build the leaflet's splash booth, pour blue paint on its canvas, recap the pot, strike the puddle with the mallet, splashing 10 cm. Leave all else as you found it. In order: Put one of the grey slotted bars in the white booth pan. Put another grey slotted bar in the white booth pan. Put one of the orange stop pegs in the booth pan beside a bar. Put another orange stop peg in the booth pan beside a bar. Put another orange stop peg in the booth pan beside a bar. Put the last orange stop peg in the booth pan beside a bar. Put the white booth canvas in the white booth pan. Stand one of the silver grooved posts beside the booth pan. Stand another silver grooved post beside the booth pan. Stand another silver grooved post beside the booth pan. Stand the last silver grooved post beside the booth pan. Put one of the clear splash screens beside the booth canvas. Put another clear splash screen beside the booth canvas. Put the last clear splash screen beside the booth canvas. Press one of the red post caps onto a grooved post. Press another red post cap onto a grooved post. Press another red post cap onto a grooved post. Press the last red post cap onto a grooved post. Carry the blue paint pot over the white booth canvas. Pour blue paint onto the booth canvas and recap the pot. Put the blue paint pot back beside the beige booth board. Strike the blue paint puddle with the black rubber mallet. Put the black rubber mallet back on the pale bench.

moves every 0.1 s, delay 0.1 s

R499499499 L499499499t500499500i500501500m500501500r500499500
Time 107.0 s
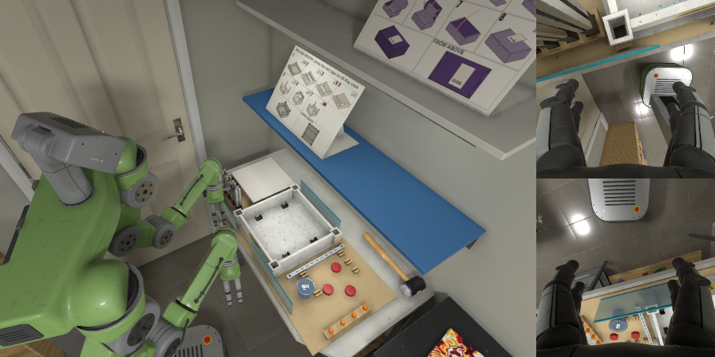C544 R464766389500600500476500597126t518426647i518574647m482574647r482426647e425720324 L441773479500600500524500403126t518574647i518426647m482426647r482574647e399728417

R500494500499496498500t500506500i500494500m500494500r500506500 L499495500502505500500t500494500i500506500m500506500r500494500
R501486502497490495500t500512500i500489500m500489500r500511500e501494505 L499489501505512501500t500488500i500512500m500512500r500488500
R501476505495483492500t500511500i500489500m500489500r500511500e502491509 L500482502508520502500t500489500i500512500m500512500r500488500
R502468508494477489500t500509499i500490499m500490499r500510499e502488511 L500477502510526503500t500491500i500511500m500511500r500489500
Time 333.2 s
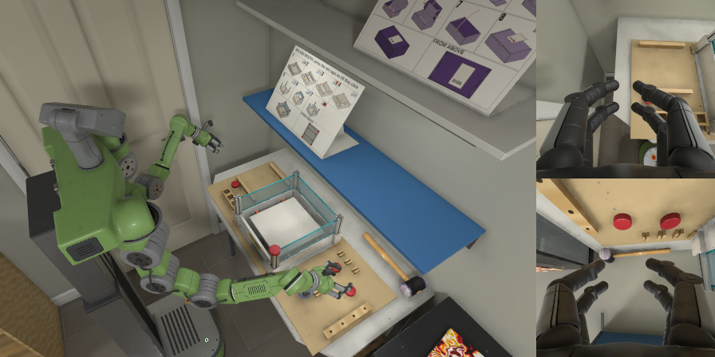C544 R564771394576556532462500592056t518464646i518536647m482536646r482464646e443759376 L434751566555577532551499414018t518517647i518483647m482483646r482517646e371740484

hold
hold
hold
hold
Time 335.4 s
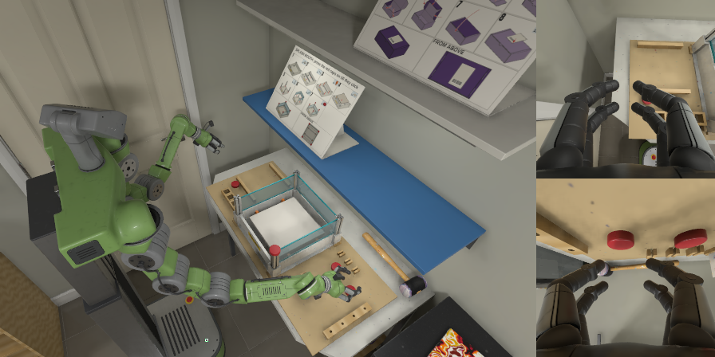C544 R577790399576556532462499592056t518464646i518536647m482536646r482464646e452758378 L435751564555577533551500414018t518517647i518483647m482483646r482517646e371740483

R507518498500500499500
R508522499
R507520501
R504512502
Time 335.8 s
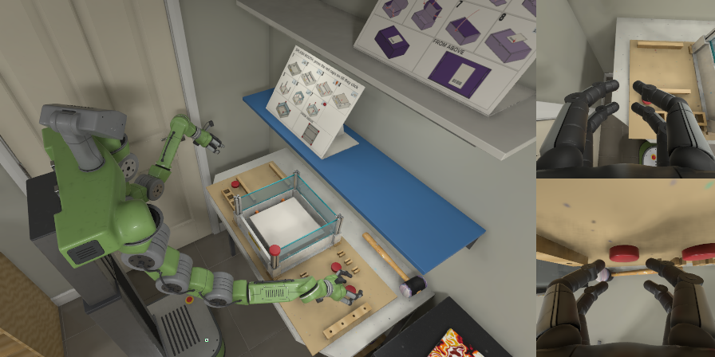C544 R580797399577556532462500592056t518464646i518536647m482536646r482464646e454758378 L435751564555577533551500414018t518517647i518483647m482483646r482517646e371740483

hold
hold
Rt500503500i500497500m500497500r500502500
Rt500508500i500492500m500492500r500508500
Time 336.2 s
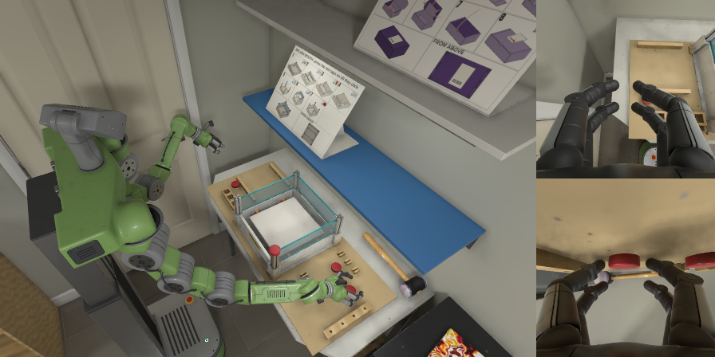C544 R581799400577556532462500592056t518464646i518536647m482536646r482464646e456757378 L435751564555577533551500414018t518517647i518483647m482483646r482517646e371740483

Rt500512500i500488500m500488500r500512500
Rt500511500i500488500m500488500r500512500
Rt500503499i500495499m500495499r500504499
Rt500509497i500484495m500487496r500512496
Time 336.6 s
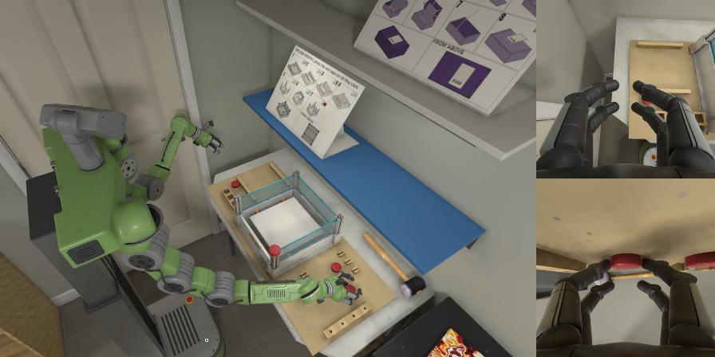C544 R581799400577556532462500592040t518473647i518529647m482524646r482476646e456757378 L435751564555577533551500414018t518517647i518483647m482483646r482517646e371740483

Rt500512496i500480494m500486495r500514495
Rt500510497i500485496m500491497r500509497
Rt500512497i500483496m500495499r500505499
Rm500499500
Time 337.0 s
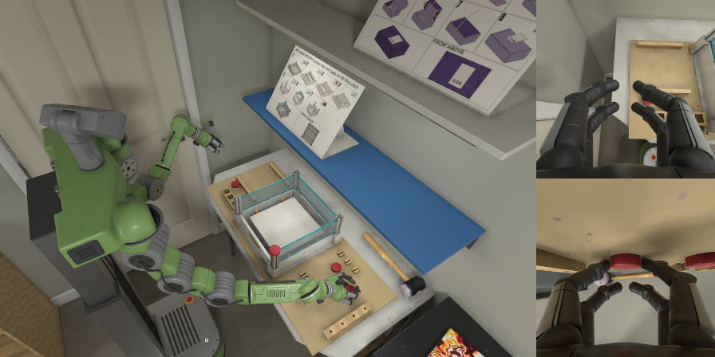C544 R581799400577556532462500592038t518474646i518528646m482512642r482487642e456757378 L435751564555577533551500414018t518517647i518483647m482483646r482517646e371740483

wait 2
R499486500500499500500
R498472502500497500500
R495460509499493500500t500513497i500481495m500498500r500502500
R492456518499490500500
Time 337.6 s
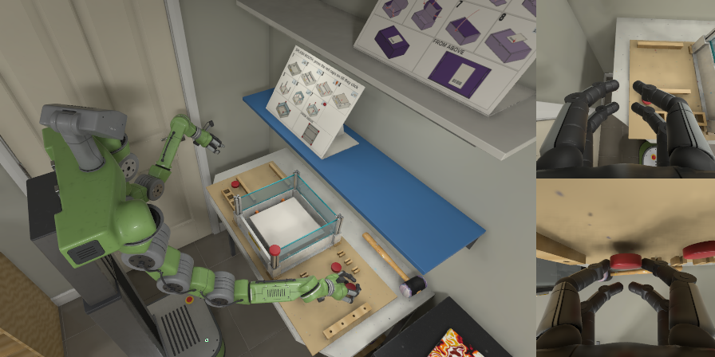C544 R580794400576556533460500592038t518474646i518528647m482511642r482488642e455757378 L435751564555577533551500414018t518517647i518483647m482483646r482517646e371740483

R490455528500490499500t500515495i500478493m500495498r500505498
R488458534500491499500t500518494i500475492m500493497r500507497
R486462537499492499500t500520493i500471490m500491496r500509496
R486464540499493500500t500522492i500468488m500491496r500509496
